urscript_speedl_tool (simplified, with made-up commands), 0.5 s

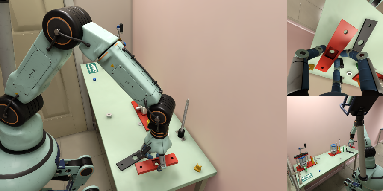R 67 663 474, 0 100 0, -32 0 95, 35, tips 0 -35 147, 14 15 142, -15 15 143. Base. Camera 741, 2 60 80, 100 -3 0

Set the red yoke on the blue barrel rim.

speedl(in_tool([-0.052, 0.201, -0.117, 0.01, -0.01, 0.77]), a=5)
rq_move(218)
set_thumb([0.000, -0.009, 0.004])
set_index([0.013, 0.002, 0.007])
set_middle([-0.016, 0.002, 0.006])
set_base([0.000, 0.000, 0.000])
